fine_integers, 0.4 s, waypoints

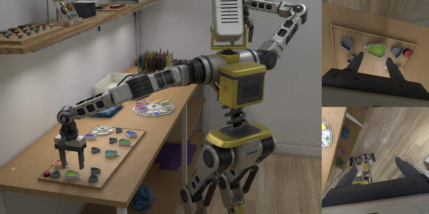R 340 -317 1154, 0 0 -100, 0 -100 0, 110. L 41 728 840, 1 0 -100, 71 71 0, 66. Base. Camera -1305 1032 1588, 83 -43 -36, -47 -88 -2
34039,-31719,115395,-31401,-5,-2,11000,4103,72775,83998,11999,28941,17,6589,0,0,0

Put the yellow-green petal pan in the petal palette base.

34077,-31690,115405,-31408,-5,-1,11000,3341,73759,83698,11967,29031,57,6589,55,2,1
